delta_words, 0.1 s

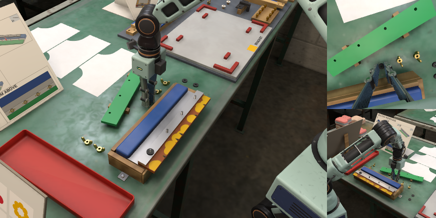R -14 678 731, 0 100 -1, 53 1 85, 19. Base. Camera 1520, 4 70 71, 100 -5 0

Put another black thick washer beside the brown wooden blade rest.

R right 1 down 2 near 1 close 18 B500500500
